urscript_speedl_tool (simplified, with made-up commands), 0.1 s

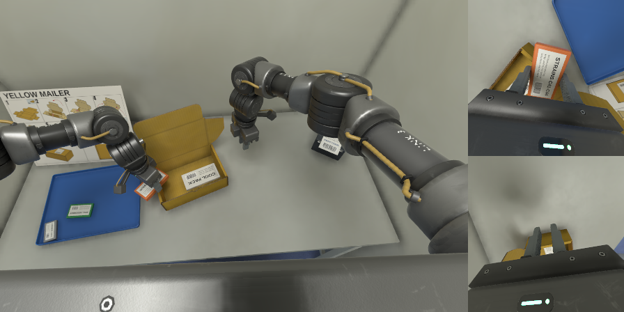R 36 672 467, 0 100 0, 40 0 -91, 20. L -278 707 328, 0 100 0, -83 0 56, 56. Base. Camera 828, 0 85 52, 100 0 0

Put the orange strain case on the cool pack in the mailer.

right: speedl(in_tool([0.000, 0.000, 0.000, 0.00, 0.00, 0.00]), a=5)
right: rq_move(209)
left: speedl(in_tool([-0.233, -0.081, 0.000, 0.05, -0.01, 0.87]), a=5)
left: rq_move(131)
set_base([0.000, 0.000, 0.00])
